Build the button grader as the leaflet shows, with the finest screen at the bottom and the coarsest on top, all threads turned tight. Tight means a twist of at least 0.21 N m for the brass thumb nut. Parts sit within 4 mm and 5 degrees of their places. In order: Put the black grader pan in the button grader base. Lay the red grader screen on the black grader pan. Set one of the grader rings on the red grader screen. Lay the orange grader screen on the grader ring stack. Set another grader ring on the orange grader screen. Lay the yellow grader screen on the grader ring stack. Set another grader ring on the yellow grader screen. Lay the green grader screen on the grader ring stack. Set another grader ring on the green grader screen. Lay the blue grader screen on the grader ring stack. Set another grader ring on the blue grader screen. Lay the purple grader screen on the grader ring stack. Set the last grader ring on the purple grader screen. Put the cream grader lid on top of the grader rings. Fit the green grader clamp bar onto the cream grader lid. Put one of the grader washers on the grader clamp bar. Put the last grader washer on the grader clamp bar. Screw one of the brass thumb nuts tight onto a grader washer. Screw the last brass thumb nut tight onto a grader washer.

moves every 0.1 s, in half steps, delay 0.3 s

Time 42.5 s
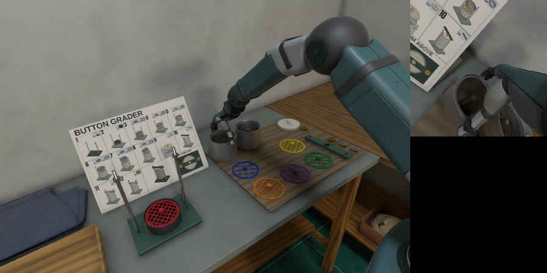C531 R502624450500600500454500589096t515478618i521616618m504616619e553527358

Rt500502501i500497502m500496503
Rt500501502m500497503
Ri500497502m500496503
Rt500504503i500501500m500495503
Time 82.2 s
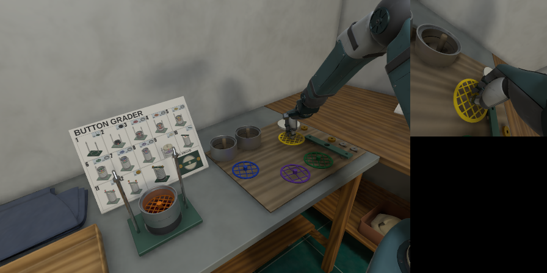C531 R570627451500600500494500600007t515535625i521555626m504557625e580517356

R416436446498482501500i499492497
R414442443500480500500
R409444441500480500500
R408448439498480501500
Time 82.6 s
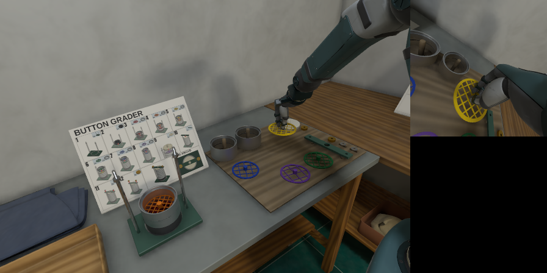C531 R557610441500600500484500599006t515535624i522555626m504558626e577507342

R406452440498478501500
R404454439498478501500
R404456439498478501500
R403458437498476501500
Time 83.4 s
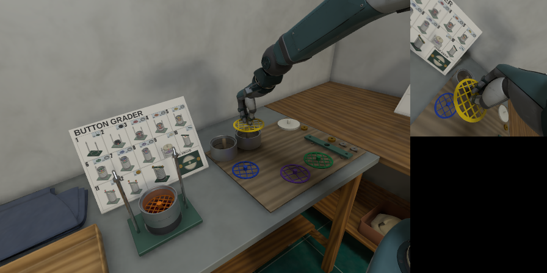C531 R521589417501600500455500589006t515536624i521555626m504558626e572498321

R400464436501476502500
R400466436501476502500
R401466433498476501500
R400468431498478501500
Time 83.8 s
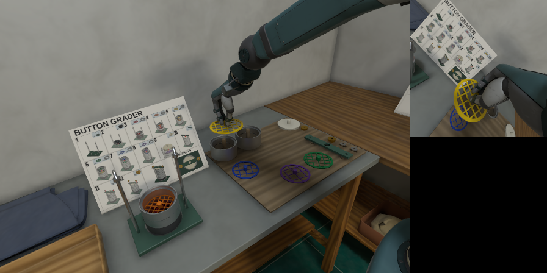C531 R501581404501600500440500580006t515536624i521555626m504558626e570497316

R400472431498478501500
R400476431500478500500
R398486430500476500500
R398496432501478502500
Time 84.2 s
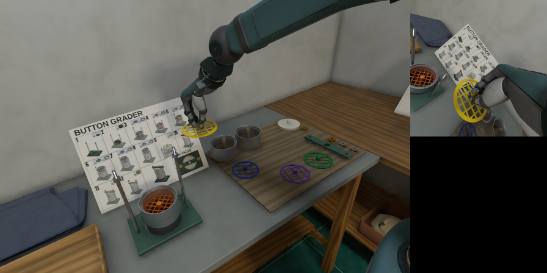C531 R482574391500600500427500569006t515536624i521555626m504558626e567498315

R409514436499482503500
R422532446498484501500
R445556462500488500500
R467578476
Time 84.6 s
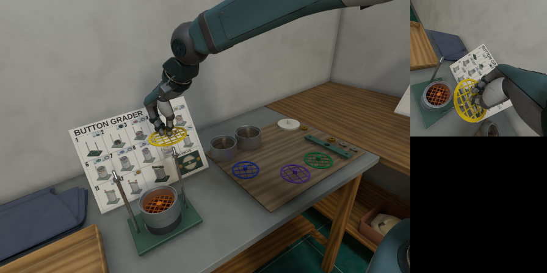C531 R462571377501600500417500556006t515536624i521555626m504558626e559500315

R485598487t501512496i499493497m500493497
R495610494t501509497i500494498m500494497
R499614498
R500606500t501510497
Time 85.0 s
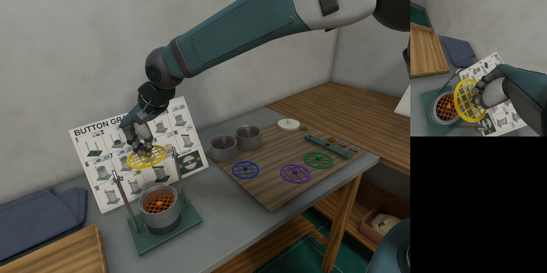C531 R450582369501600500412501548006t515536624i521555626m504558626e551503317

R502582499i499495498m501495498
R502556499500500500500
R500528500
R500512500
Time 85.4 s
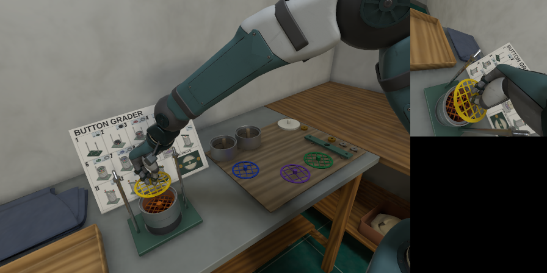C531 R449604368500600500412500548006t515535624i522554626m503557625e543508321

hold
hold
hold
R501502502
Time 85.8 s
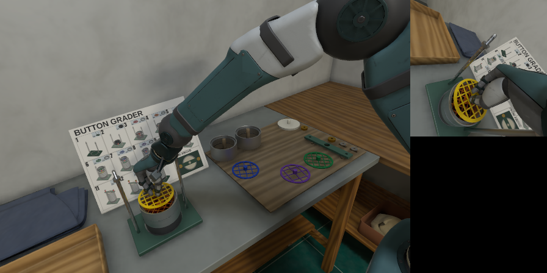C531 R449612368500600500412500548006t515535624i521554625m504557626e540510322

R501506502503498501500
R500510500
R502512499
R500512500
R500512500501498502500
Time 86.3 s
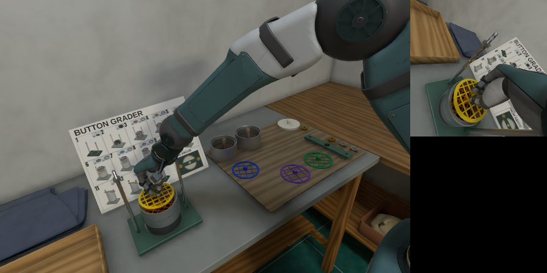C531 R449613368500600501412500548006t515535624i521554625m504557626e540510323

R500510500
R500510500500500500500
R501512502
R500510500500500500500
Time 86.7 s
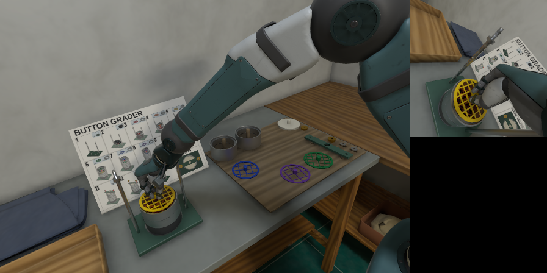C531 R449616368499600501412499547006t515535624i521554625m504557626e539511323

hold
R502502499
hold
hold
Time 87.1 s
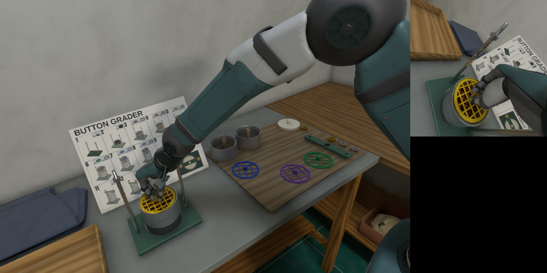C531 R449618368499600501412499547006t515535624i521554625m504557626e538512324

hold
Rt501509498i500496499
Rt500504499i500498499m500498499
Rt500499500i500501500m500501500
Rt500497500i500503500m500503500
Rt500495500i500505500m500505500
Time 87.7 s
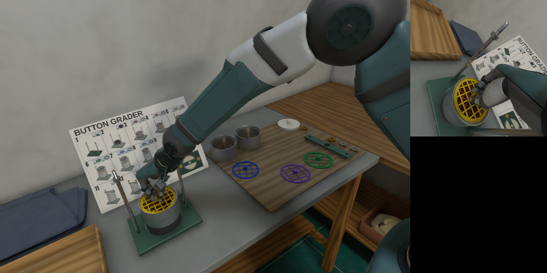C531 R449618368499600501412499547006t516535625i521555626m504557626e538512324

Rt500491500i500512500m500509500
Rt500495500i500510500
Ri500506500m500504500
hold
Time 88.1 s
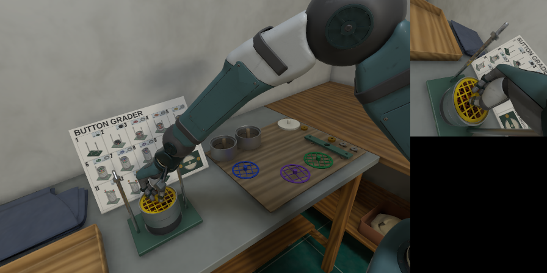C531 R449618368499600501412499547014t515531625i522558625m504561626e538512324

hold
R500498500
R500482500
R500460500t500498500i500502500m500502500
R501430502t500486500i500514500m500514500
R502406504t500474500i500526500m500523500
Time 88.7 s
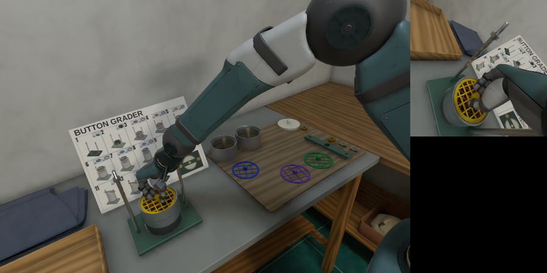C531 R449618368499600501412499547025t515527625i522567626m504567626e538512324

R509396516500504500500t500467499i500534499m500531500
R520402530500506500500t500466494i499533493m500532495
R532418551500512500500t500475492i499526490m500527492
R543436570500516500500t499483492m501518493
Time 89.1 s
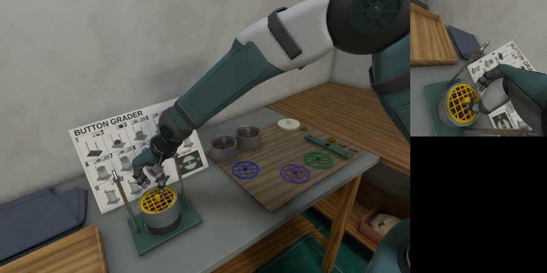C531 R449605369499600502412499547051t515515625i522580626m504580626e544508321

R554460583499520498500i500508495m501510495
R560480593499520498500
R562496597500522500500t501498499m500502499
R565506598500522500500t501499499
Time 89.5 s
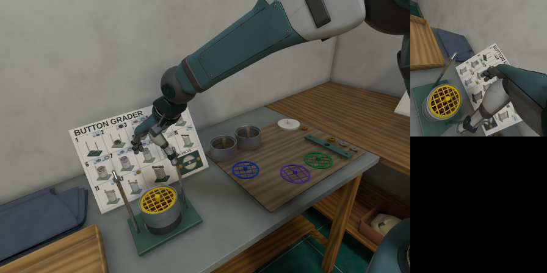C531 R456587378499600502416498554096t515480618i521616618m504615620e551504320

R565514598500522500500
R565520598500520500500
R565526598500520500500
R564530596500520500500
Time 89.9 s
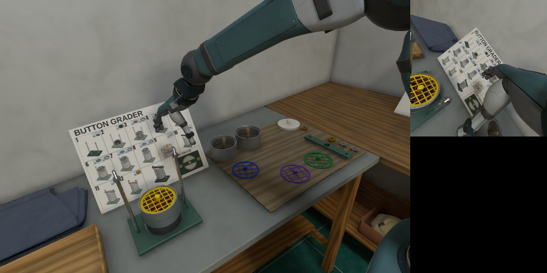C531 R468585397500600501425499566096t515475616i521619616m504619617e554504325

R563532594500520500500
R562536592500518500500
R561542591500516500500
R561548589502516499500
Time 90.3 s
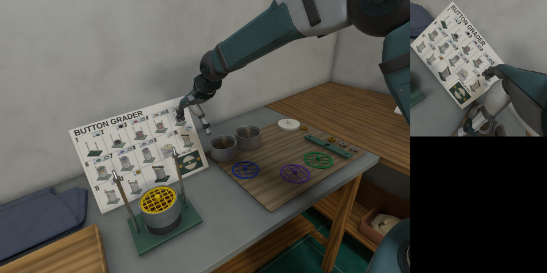C531 R480590417500600500436500577096t516475616i521619616m504620617e555507333

R557556586500516500500
R554564579500514500500
R543576564500512500500
R532584547503508501500
